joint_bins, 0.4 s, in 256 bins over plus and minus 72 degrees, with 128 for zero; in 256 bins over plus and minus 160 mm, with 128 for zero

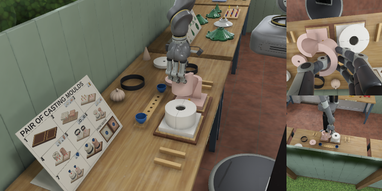R joints -7 39 30 123 -53 35 -30, 424 237 1036, 1 -3 -100, -7 100 -3, 17, tips 0 -21 176, 30 10 178, 0 19 178, -30 10 178. Torso joints 981. Base. Camera -64 1173 1619, 51 -67 -54, -82 -57 -7

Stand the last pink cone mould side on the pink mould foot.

125 132 117 137 116 112 135 3 128 128 128 128 128 128 128 128 128 128 128 128 128 128 128 128
